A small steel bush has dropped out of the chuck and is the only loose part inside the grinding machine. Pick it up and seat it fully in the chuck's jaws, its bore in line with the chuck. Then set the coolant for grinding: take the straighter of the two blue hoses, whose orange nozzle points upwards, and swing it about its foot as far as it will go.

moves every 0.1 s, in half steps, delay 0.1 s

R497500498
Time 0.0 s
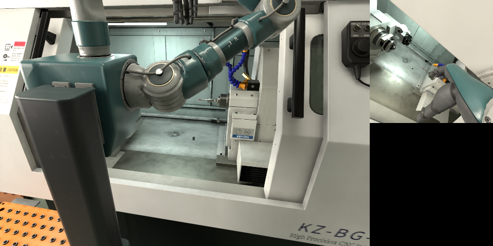C525 R497491443500600501518499598096t515488623i521606624m504606625r487607622l472604602e557489399

Rm500498500
Ri498500500m500481499r500489501l500498501
Ri496500500m500456485r500458494l502476507
Ri495500500m502445462r502437467l506446496
Rm502459456r503449447l507439468
Ri498500500m502482469r502477457l505461455
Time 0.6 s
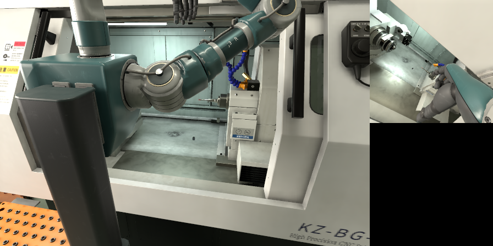C525 R497491443499600501518500598076t515488623i517605624m505553599r488550603l476563606e558489399

Rl501488465
Rm500499494r500500496l500500486
Ri500499500m500500495r500501495l500501494
R483516518505494494500t500506501i500494501l501501496e501500496
R467544548515488484500t500511501i500489501e499492492
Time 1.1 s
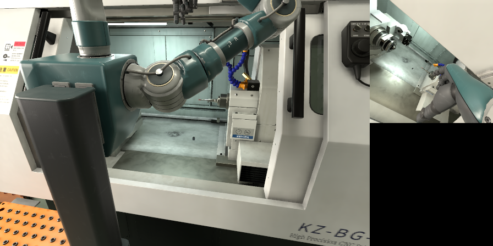C525 R497491443499600501518500598071t515488623i516605624m506543576r490540569l478538562e558489399

R455566569520482478500t500512501i500485501r500500499e495494503
R451572574522480476500t500513500i500486500e493504525
R455572576522478476500t500513500i500487500e490514541
R457572576524478476500t500513500i500487500e488520547
R462574577523480477500t500513500i500488500e488524547
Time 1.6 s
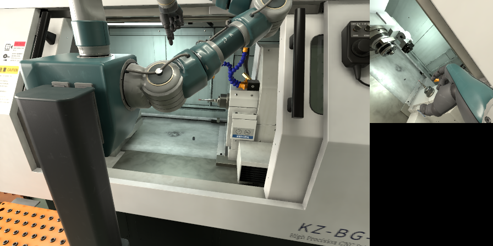C525 R488506461516597517502482598043t515506624i516585625m506544574r490540566l479539560e555488403

R464574577523482480500t500511500i500495500e489538555
R470572579522492495500t500498500
R478574582522504515500t500507499i500490498m500500499r500500499l500500499
R484574584520512529500t500501500i500498500m500500501r500499500l500501500
R488572585521514532500t500504500m500500501r500499500l500500501
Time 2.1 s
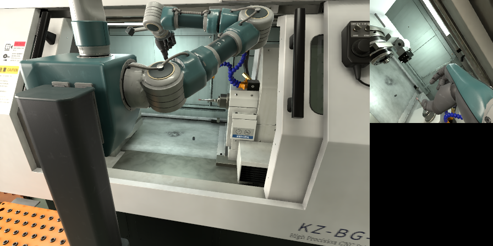C525 R480525482522590537491464593027t515516624i516573625m506543574r490540566l479539559e551497417

R493572586521514532500t501510499i501491499m500500499r500500499l500500499
R493572586521514532500t501522495i502478494m500500497r500500497l500500497e494568533
R495574586519516533500t499499500i499502500m501500500r500501500l501500500e495566529
R495572586519516533500t499491501m500500502l500500501
R497574584519516533500r500500502l500500502
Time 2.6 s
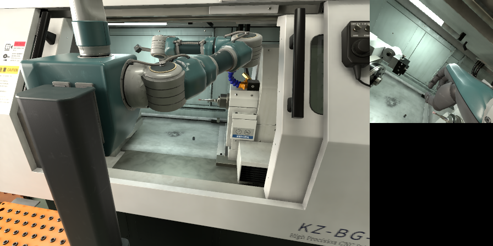C525 R478545508500586551517450585008t515530623i516563623m507543573r490540565l479539558e550514427

R501574582521516532500
R507574575521516532500
R513574567519518531500e483578515
R518572561516524528500e476566517
R522568553510530523500e467554522
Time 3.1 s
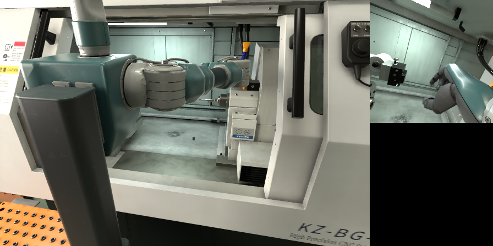C525 R479561527487576563540446574022t515520624i515572625m506543575r490540566l478539560e545534433

R525566546505534519500
R531564538503536518500
R538564533502538517500
R542562528502538517500
R542562528502538517500e459538516
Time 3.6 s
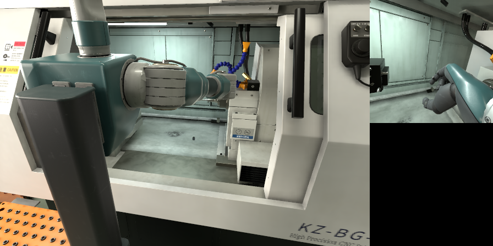C525 R488580540494571570571454553023t515520624i515572625m506543575r490540566l478539560e536547438

R540562527503536515500e456534516
R528546520503526512500
R512522507501514506500
hold
hold
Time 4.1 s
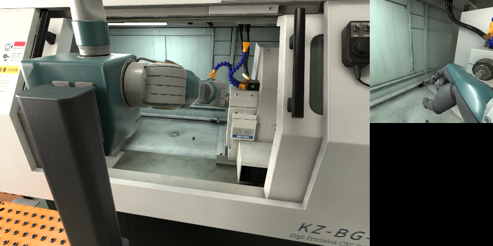C525 R496592546502570572586462535023t515520624i515572625m506543575r490540566l478539560e528555441

hold
R498498499
hold
R496496499
hold
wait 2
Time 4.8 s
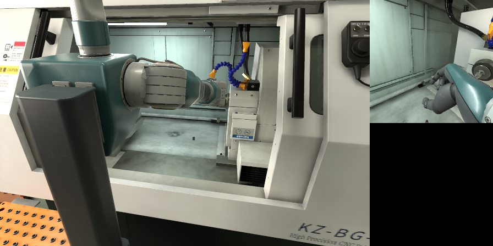C525 R496591545503570571586462534023t515520624i515572625m506543575r490540566l478539560e527555441

hold
R497504498e500506500
R497514498e500516500
R498526499e500528500
R498536499e500538500
R497544498e500546500
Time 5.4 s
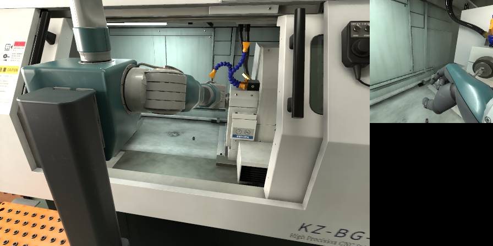C525 R496595545503570571586462535023t515520624i515572625m506543575r490540566l478539560e527558441

R497552498e498552499
R497556498e496554499
R497552498e497550500
R498548499e497548500
R498544499e500546500
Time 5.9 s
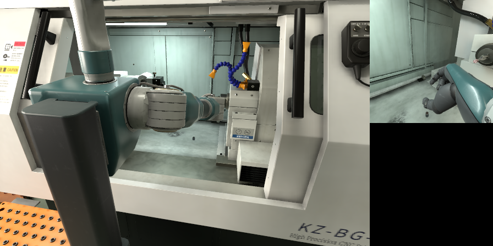C525 R495609545503570571586462535023t515520624i515572625m506543575r490540566l478539560e527571441

R497544498e500548500
R497544498e500546500
R498546499e500548500
R498544499e500548500
R497546498e498550499
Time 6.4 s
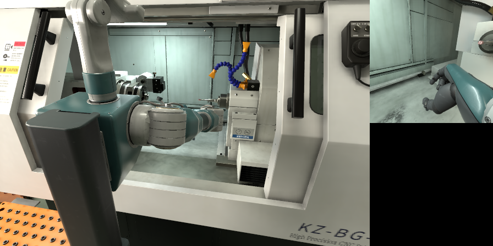C525 R496621545503570571586462535023t515520624i515572625m506543575r490540566l478539560e527583441

R497542498e500546500
R498544499e499546502
R498546499e500546500
R498546499e500548500
R497544498e500548500
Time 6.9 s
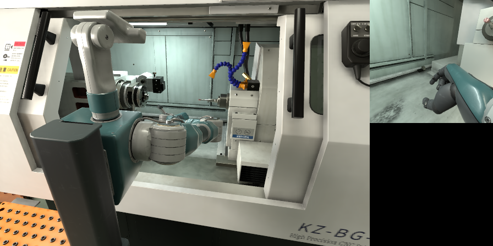C525 R496633545503570571586462535023t515520624i515572625m506543575r490540566l478539560e527595441

R497546498e498548499
R498542499e500544500
R498536499e500542500
R498528499e502536501
R497520498e500528500
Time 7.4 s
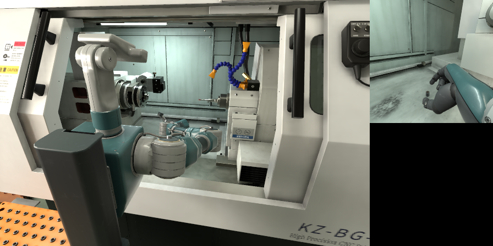C525 R496643545503570571586462535023t515520624i515572625m506543575r490540566l478539560e527607441

Re500512500
hold
hold
hold
R523524519499504514500
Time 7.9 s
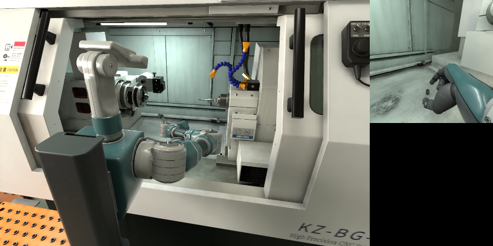C525 R496646545503570571586462534023t515520624i515572625m506543575r490540566l478539560e528610441

R547546540496508530500
R561558551496510537500
R560554550496510537500e479512507
R555550546495510535500e473508509
R548542539496508530500e470506512
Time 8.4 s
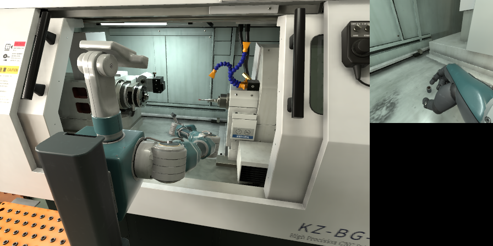C525 R508658556489571569595487529023t515520624i515572625m506543575r490540566l478539560e525614441

R528526522498504519500
R511508506
hold
hold
hold
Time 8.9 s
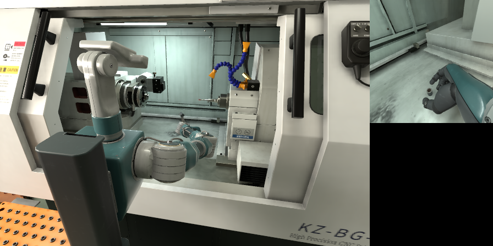C525 R513662561482571569596498527023t515520624i515572625m506543575r490540566l478539560e522614443

hold
R497500498
R497500498
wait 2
R505512507
R510526513
R513534516
R513530513
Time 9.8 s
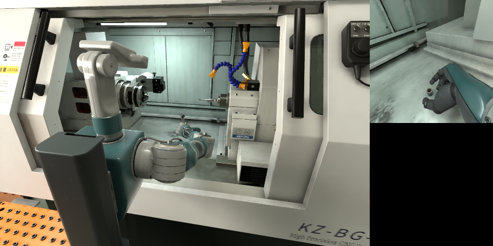C525 R514665562482571568596498527023t515520624i515572625m506543575r490540566l478539560e519615444

R509528507
R503526502
R500524497
R498518496
R497514495
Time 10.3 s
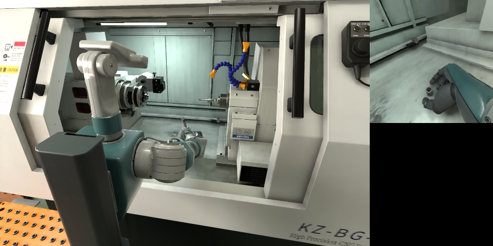C525 R516673565482571569596498527022t516520624i515572625m506543575r490540566l478539560e511617445

hold
Rt498504500i500495500m500500499r500500499l501500499
Rt498509499i500491499m500500497r500500497l501500497
R498508496t498512498i501489498
R495496496t498508498i501491498m500500497r500500497l501500497
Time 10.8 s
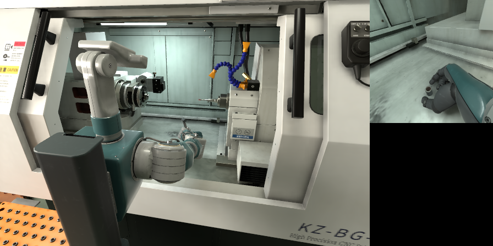C525 R516673564483570569596498527019t518523624i516571625m506543573r490540565l479539559e510618445

R495482493t498501500i500498500m500500497r500500497l501500498
R499478494t497496501i499504501m500500497r500500497l500500498
Rt498490502i498510502m500500502r500500502l500500502
R498496496m500500505l500499503
hold
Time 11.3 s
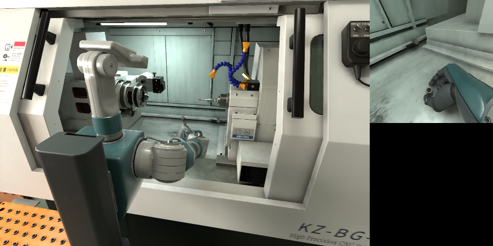C525 R516671564483571569596498527014t515526624i516568625m506543570r490540561l479539555e513617445

R497498498t500506500i500495500r500501503l500500502
hold
Ri500494500
Rt500504500i500494500l500500501
Rt500503500i500494500
